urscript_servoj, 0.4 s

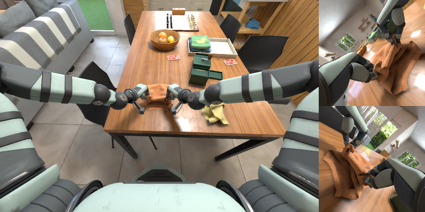R joints 128 29 38 124 10 35 -40, 514 -48 810, 30 23 -93, 83 42 37, 1, tips 14 30 104, 18 44 106, 3 43 107, -11 38 103. L joints 129 31 36 125 8 35 -42, 516 67 809, 30 -22 -93, -84 40 -37, 0, tips 12 -30 105, 18 -43 106, 3 -43 106, -11 -39 102. Torso joints 555. Base. Head 0 55. Camera 126 0 1277, 57 0 -82, 0 -100 0
servoj([2.2358, 0.5072, 0.6689, 2.1689, 0.1674, 0.6114, -0.7052]) # right
rq_move(252) # right
set_thumb([0.014, 0.030, 0.104]) # right
set_index([0.018, 0.044, 0.106]) # right
set_middle([0.003, 0.043, 0.107]) # right
set_ring([-0.011, 0.038, 0.103]) # right
servoj([2.2586, 0.5438, 0.6212, 2.1809, 0.1373, 0.6032, -0.7283]) # left
rq_move(254) # left
set_thumb([0.012, -0.030, 0.105]) # left
set_index([0.018, -0.043, 0.106]) # left
set_middle([0.003, -0.043, 0.106]) # left
set_ring([-0.011, -0.039, 0.102]) # left
set_torso([0.555])
set_base([0.000, 0.000, 0.0000])
set_head([0.0017, 0.9611])

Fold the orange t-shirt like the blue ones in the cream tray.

servoj([2.1554, 0.5480, 0.6313, 2.2133, 0.0066, 0.7219, -0.8796]) # right
rq_move(255) # right
set_thumb([0.018, 0.066, 0.083]) # right
set_index([0.015, 0.020, 0.093]) # right
set_middle([0.004, 0.029, 0.098]) # right
servoj([2.1778, 0.5842, 0.5874, 2.2257, -0.0137, 0.7099, -0.8940]) # left
rq_move(255) # left
set_thumb([0.018, -0.068, 0.082]) # left
set_index([0.015, -0.020, 0.093]) # left
set_middle([0.004, -0.030, 0.099]) # left
set_ring([-0.011, -0.038, 0.102]) # left
